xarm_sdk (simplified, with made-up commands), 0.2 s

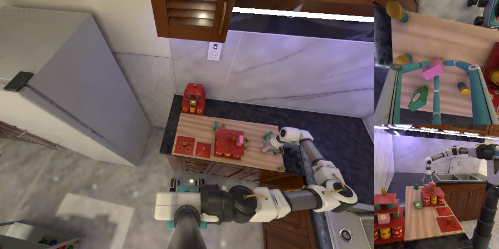R 388 -603 72, -1 0 -100, 46 89 0, 44, tips 0 -28 200, 24 14 200, -24 14 199. Base. Camera 39 -12 1137, 46 2 -89, 2 -100 -1
arm.set_servo_cartesian([387.6, -603.0, 71.7, -179.7, -0.4, 152.4])
arm.set_gripper_position(212)
arm.move_thumb(0.0, -28.3, 199.7)
arm.move_index(24.5, 14.0, 199.8)
arm.move_middle(-24.5, 14.0, 199.3)
base.move(0.0, 0.0, 0.0)

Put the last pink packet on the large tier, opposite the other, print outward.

arm.set_servo_cartesian([387.6, -602.7, 71.4, -179.7, -0.4, 152.4])
arm.set_gripper_position(165)
arm.move_thumb(0.0, -23.2, 199.7)
arm.move_index(19.4, 11.0, 199.8)
arm.move_middle(-20.3, 11.9, 199.3)
base.move(0.0, -0.1, 0.0)
